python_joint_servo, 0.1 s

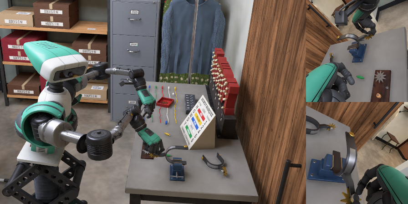R joints 104 39 -96 115 55 -99 107, 510 -119 111, 7 -3 -100, 84 -54 7, 4, tips 17 33 106, 19 59 108, 7 45 63, -10 42 56, -22 42 51. L joints 94 64 -72 117 96 -67 -1, 460 135 178, 0 0 -100, -58 82 1, 34, tips 15 -13 109, 15 -81 110, 6 -43 74, -10 -40 66, -21 -39 60. Torso joints 235. Base. Camera 439 -1521 1033, 4 91 -42, 100 -2 5
right.servo_j([1.822, 0.676, -1.676, 2.010, 0.954, -1.720, 1.869])
right.gripper.move(0.004)
right.move_thumb(0.017, 0.033, 0.106)
right.move_index(0.019, 0.059, 0.108)
right.move_middle(0.007, 0.045, 0.063)
right.move_ring(-0.010, 0.042, 0.056)
right.move_little(-0.022, 0.042, 0.051)
left.servo_j([1.647, 1.108, -1.260, 2.049, 1.675, -1.172, -0.009])
left.gripper.move(0.034)
left.move_thumb(0.015, -0.013, 0.109)
left.move_index(0.015, -0.081, 0.110)
left.move_middle(0.006, -0.043, 0.074)
left.move_ring(-0.010, -0.040, 0.066)
left.move_little(-0.021, -0.039, 0.060)
torso.move(0.235)
base.move(0.000, 0.000, 0.000)

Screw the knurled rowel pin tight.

right.servo_j([1.890, 0.493, -1.759, 1.824, 1.152, -1.902, 2.237])
right.gripper.move(0.000)
right.move_thumb(0.018, 0.038, 0.104)
right.move_index(0.019, 0.054, 0.106)
right.move_ring(-0.010, 0.043, 0.056)
left.servo_j([1.646, 1.109, -1.260, 2.048, 1.676, -1.171, -0.010])
left.gripper.move(0.035)
left.move_thumb(0.015, -0.013, 0.110)
left.move_index(0.015, -0.081, 0.111)
left.move_ring(-0.010, -0.041, 0.065)
left.move_little(-0.021, -0.039, 0.059)
